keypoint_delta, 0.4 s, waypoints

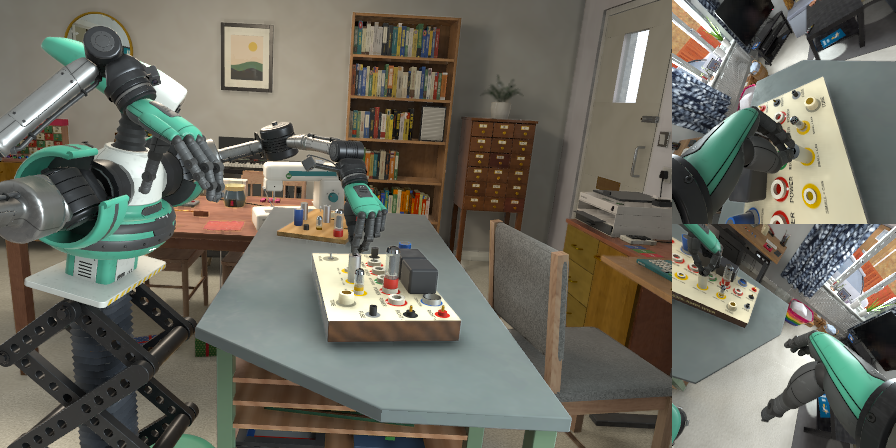R -232 144 753, 1 100 0, 99 -1 -15, 96, tips 15 -12 123, 21 106 124, 4 106 125, -13 107 122, -28 104 102. L 61 305 1032, -1 100 -1, -44 0 90, 0, tips 16 -38 124, 24 -52 126, 6 -51 125, -10 -40 66, -21 -39 60. Base. Camera 433, 1 24 97, 100 -5 0

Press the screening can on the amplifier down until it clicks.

L499510500t500491497i499506498m500504498r500500499l500500499 B500500500
